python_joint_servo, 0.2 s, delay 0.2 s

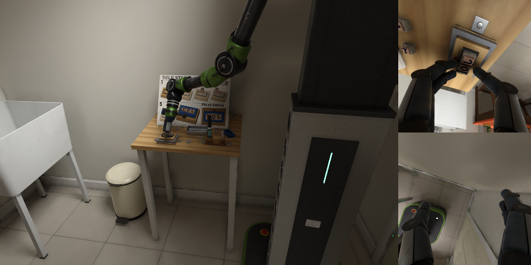R joints 8 7 86 33 -99 49, 547 -221 165, 34 0 -94, 47 -87 17, 126, tips 0 -75 146, 12 74 147, -12 74 147. L joints 69 15 55 -35 -84 -36, 177 682 53, 0 30 -95, -95 -31 -10, 30, tips 0 24 145, 12 -23 147, -12 -22 147. Torso joints 816. Base. Camera -856 204 652, 84 25 -48, 26 -96 -3
right.servo_j([0.146, 0.120, 1.494, 0.583, -1.724, 0.854])
right.gripper.move(0.126)
right.move_thumb(0.000, -0.075, 0.146)
right.move_index(0.012, 0.074, 0.147)
right.move_middle(-0.012, 0.074, 0.147)
left.servo_j([1.198, 0.266, 0.957, -0.618, -1.475, -0.622])
left.gripper.move(0.030)
left.move_thumb(0.000, 0.024, 0.145)
left.move_index(0.012, -0.023, 0.147)
left.move_middle(-0.012, -0.022, 0.147)
torso.move(0.816)
base.move(0.000, 0.000, 0.000)

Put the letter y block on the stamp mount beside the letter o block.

right.servo_j([0.148, 0.121, 1.493, 0.584, -1.725, 0.852])
left.servo_j([1.140, 0.112, 1.315, -0.648, -1.565, -0.823])
left.gripper.move(0.036)
left.move_thumb(0.000, 0.027, 0.145)
left.move_index(0.012, -0.026, 0.147)
left.move_middle(-0.012, -0.026, 0.147)
